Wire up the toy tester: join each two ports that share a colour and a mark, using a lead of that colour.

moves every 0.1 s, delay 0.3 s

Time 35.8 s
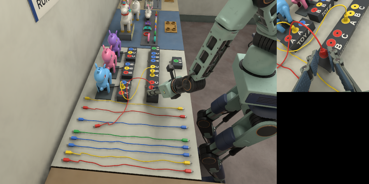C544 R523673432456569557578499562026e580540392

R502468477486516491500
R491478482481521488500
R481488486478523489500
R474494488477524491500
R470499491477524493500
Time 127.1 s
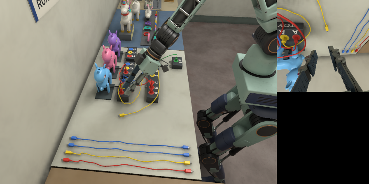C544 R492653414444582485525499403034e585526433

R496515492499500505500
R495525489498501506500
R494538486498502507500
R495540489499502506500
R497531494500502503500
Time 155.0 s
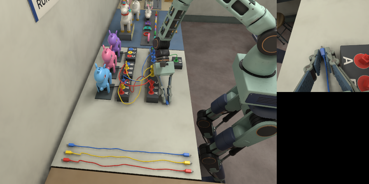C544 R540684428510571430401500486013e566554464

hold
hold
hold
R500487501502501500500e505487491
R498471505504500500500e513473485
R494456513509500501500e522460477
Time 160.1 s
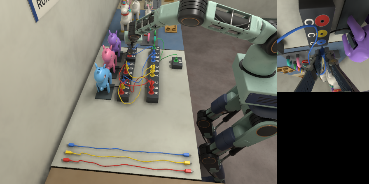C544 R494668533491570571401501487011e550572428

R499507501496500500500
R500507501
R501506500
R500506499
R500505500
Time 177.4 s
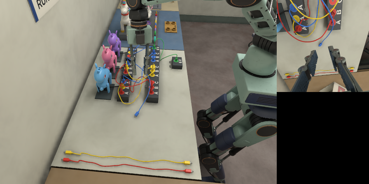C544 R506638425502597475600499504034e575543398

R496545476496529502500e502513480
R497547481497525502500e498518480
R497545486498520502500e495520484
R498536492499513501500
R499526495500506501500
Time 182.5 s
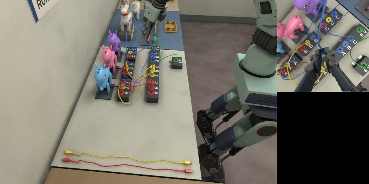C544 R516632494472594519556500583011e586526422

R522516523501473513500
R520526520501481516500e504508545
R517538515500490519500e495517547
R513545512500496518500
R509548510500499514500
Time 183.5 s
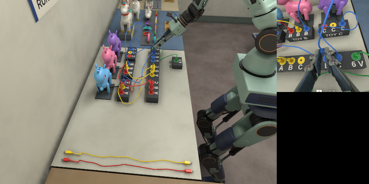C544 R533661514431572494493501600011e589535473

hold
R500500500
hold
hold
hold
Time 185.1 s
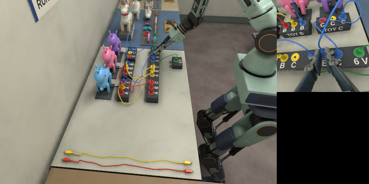C544 R533670514430571495492500600011e585541478

R500504500
R500504500
R500504500500501499500
hold
hold
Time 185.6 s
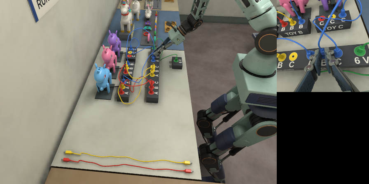C544 R533672514430571494492500600011e585543479

R500509500
R500514500
R500517500
R500520500
R500517500
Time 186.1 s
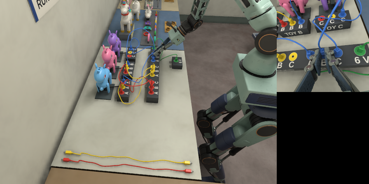C544 R533673514429570495493500600011e584544480

hold
hold
R500508500
R500501500
R500499500
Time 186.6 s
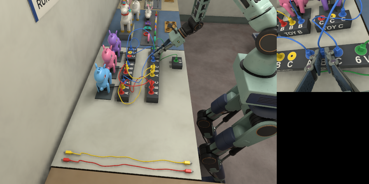C544 R533674514427569495493500600011e584546481

hold
hold
hold
R501500500500500500515
hold
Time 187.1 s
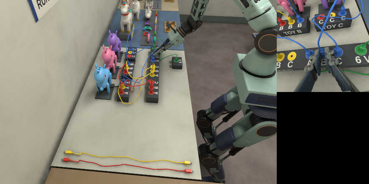C544 R533674514430571495493500600011e584544479

hold
hold
hold
hold
hold
hold
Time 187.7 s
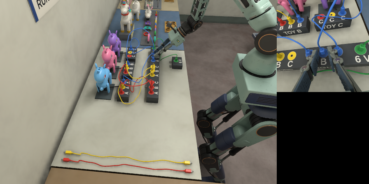C544 R533674514430571495493500600026e584544479

R509490501
R518478500500500499500
R525464496500500497500
R525456488500500495508
R520451477500500492500
R513452467500501489500
R507458458500501486500
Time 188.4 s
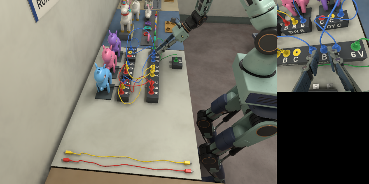C544 R540665514431573495493500600026e590536475

R504465451500501485500
R501474452501501486500
R500481454501501486500
R500485454500501487500
R500487451500501487500
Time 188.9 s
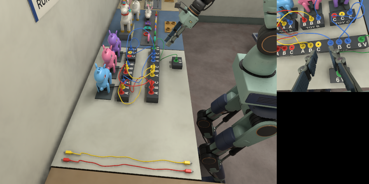C544 R547640494448585497495501600034e612514446

R500489449500502486500
R500492446500502485500
R501494442500502484500
R501495439500502484500
R501497438499502484500
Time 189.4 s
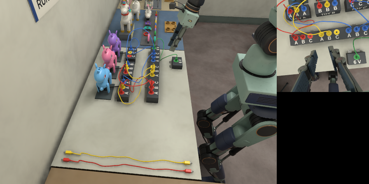C544 R547632468471596499498500600034e628510435

R501500438499502485500
R501502438499502485500
R501504438498502484500
R500506437498502484500e461513475
R500509439498502485500
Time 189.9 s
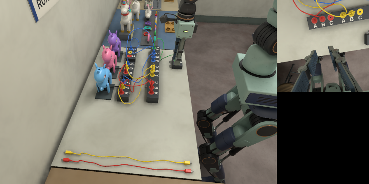C544 R547629435500600501501499600034e620511430

R501511439498502485500
R501514440498502485500
R500517441498502486500
R500521442498501486500
R501526443498501486500
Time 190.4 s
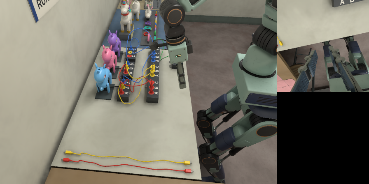C544 R547633401529596499505499600034e599519417

R501531446498502486500
R500535449498502487500
R500540453498502489500
R500544456498502490500
R500546464498502491500
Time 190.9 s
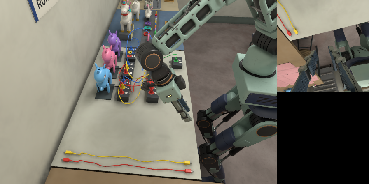C544 R547645369555584497507499600034e577539401

R499544474498502493500
R499537483
R499528491499501499500
R499516497
hold
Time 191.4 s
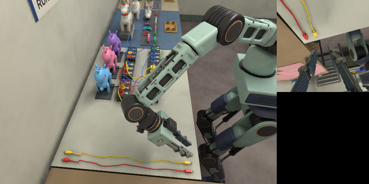C544 R547669348570571494509499600034e562570389

hold
hold
R500508500500500501494
R501515501500499501490
R501518501
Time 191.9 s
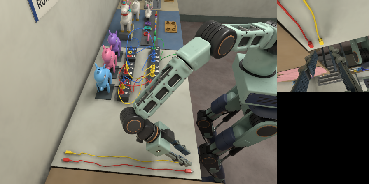C544 R547676345571570493510500600034e560577388

R500516500
R499512500
R499507500
hold
hold
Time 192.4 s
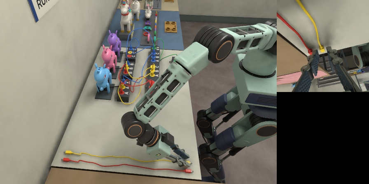C544 R548683345570571494509500600024e560582387

R500503500500500500476
hold
R500503500
hold
hold
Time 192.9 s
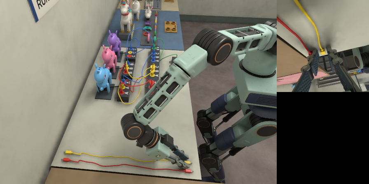C544 R547684345571571494509500600023e559583387

hold
hold
hold
R500489503500500502500
R500476509500498504500e508468500
R500464523500495507500
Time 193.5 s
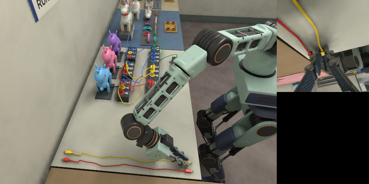C544 R547684346571571494509500600011e559584387

R501461536501493511500
R500465548501491513500
R501470554500489514500
R500477558500490514500
R500482560500490514500
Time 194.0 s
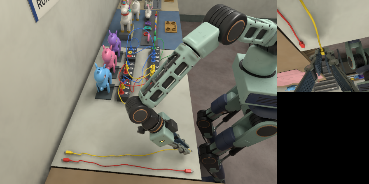C544 R547671355562578498503501600011e565562390

R500486562499490513500
R500488561499491512500
R500491561499491512500
R500493563498491512500
R499495562497491512500
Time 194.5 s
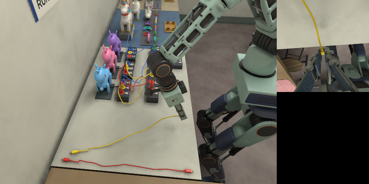C544 R548659387539592505484501599011e581534404

R498496562497492512500
R498497563497492512500
R497498563496491512500
R495498563495490513500
R494499562495490513500
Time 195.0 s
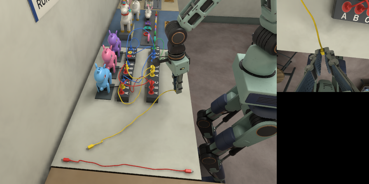C544 R548655421516599504468501595011e596520421

R493500558494490513500
R491500553493489514500
R489500549492488514500
R486501546491488515500
R483502543489487516500
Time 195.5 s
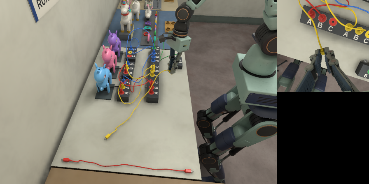C544 R546655454491599494452501588011e604516439

R479504542485484517500e493526562
R476507541483483518500
R476515537483485517500
R479521530485487515500
R487525518490492509500
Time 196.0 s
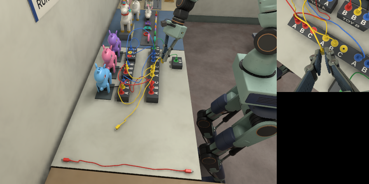C544 R538655479468589468431502573011e603524467

R495524507496497504500
R499514500
R500505499
hold
hold
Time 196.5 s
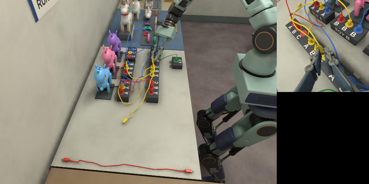C544 R529666492460571442418500558011e598548495

hold
hold
hold
hold
hold
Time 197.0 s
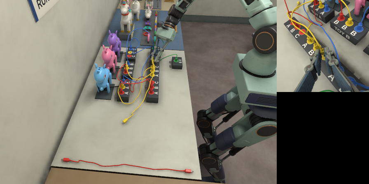C544 R529668492459571443418500558011e598549495

hold
hold
hold
hold
hold
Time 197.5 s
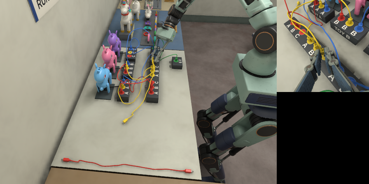C544 R529668492460571443418500558011e598549495

hold
hold
hold
hold
hold
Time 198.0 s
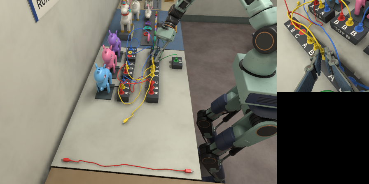C544 R529668492460571443418500558011e598549495

hold
hold
hold
hold
hold
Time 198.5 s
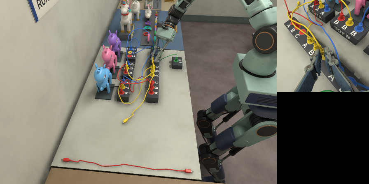C544 R529668492460571443418500558011e598549495

hold
hold
hold
hold
hold
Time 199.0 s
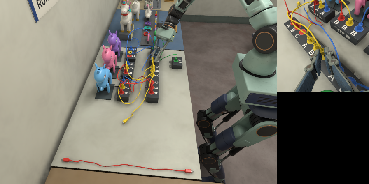C544 R529668492460571443418500558011e598549495

hold
hold
R500505501498499501500
R501509502497499502500
R501509502
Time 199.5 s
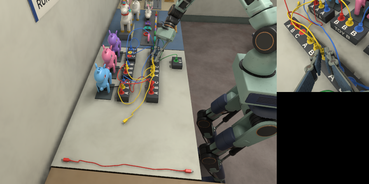C544 R529668492460571443418500558011e598549495

R500506501
R500505500
R500506500
hold
hold
